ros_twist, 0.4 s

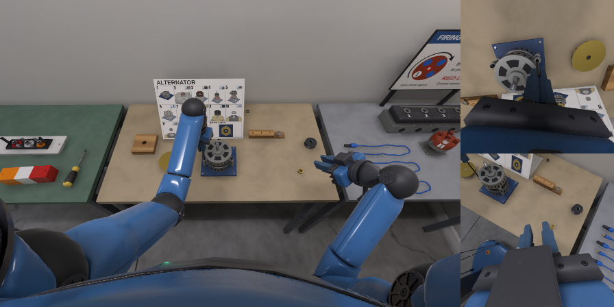R 457 -264 306, 60 38 -70, 65 -74 16, 20. L 567 158 176, 1 0 -100, 22 98 0, 4. Base. Camera 99 5 888, 53 4 -84, 8 -100 0

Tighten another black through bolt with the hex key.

right_twist: {linear: {x: 0.000, y: 0.000, z: 0.000}, angular: {x: 0.00, y: 0.00, z: 0.00}}
right_gripper: {position: 0.020}
left_twist: {linear: {x: 0.001, y: 0.000, z: -0.001}, angular: {x: -0.02, y: 0.01, z: 2.03}}
left_gripper: {position: 0.000}
cmd_vel: {linear: {x: 0.000, y: 0.000}, angular: {z: 0.000}}
